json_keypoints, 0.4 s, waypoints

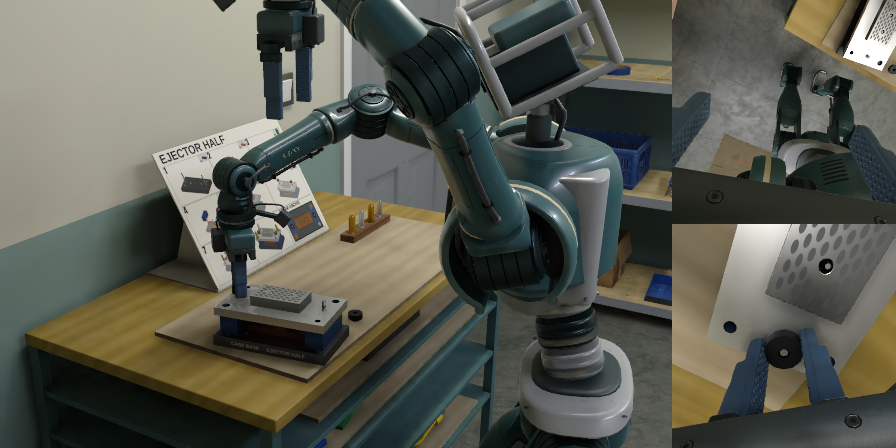R 533 -4 101, 1 0 -100, -51 86 -1, 27. L 347 230 496, 0 0 -100, 0 -100 0, 110. Base. Camera -13 1266 713, 26 -91 -34, -96 -27 0
{"right": {"points": [532.6, -3.4, 221.5, 545.2, -23.9, 101.6, 521.2, 16.1, 101.3]}, "left": {"points": [347.1, 230.4, 616.4, 347.3, 165.4, 496.4, 347.1, 295.4, 496.4]}, "base": [0.0, 0.0, 0.000]}

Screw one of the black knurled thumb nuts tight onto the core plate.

{"right": {"points": [532.2, -3.0, 220.4, 526.4, -23.6, 100.5, 540.0, 15.8, 100.3]}, "left": {"points": [347.3, 230.6, 616.2, 347.4, 165.6, 496.2, 347.2, 295.6, 496.2]}}
